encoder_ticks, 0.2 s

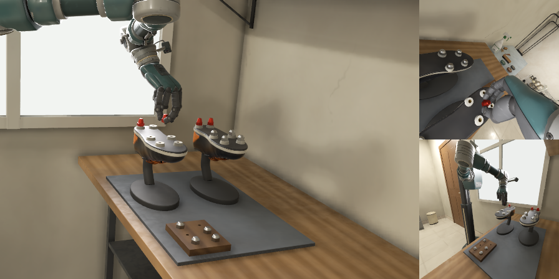R joints 106 50 -118 117 -110 102 -35, 473 -256 244, 0 0 -100, 17 -98 0, 12, tips 15 33 125, 24 60 126, 6 59 125, -10 42 57, -22 42 52. Torso joints 748. Base. Camera -385 -1273 533, 69 68 -25, 72 -69 10
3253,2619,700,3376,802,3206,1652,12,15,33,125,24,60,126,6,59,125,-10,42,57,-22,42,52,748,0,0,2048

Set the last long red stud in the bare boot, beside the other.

3253,2549,709,3383,748,3136,1536,0,17,42,122,23,55,124,6,55,124,-11,42,57,-21,42,52,748,0,0,2048
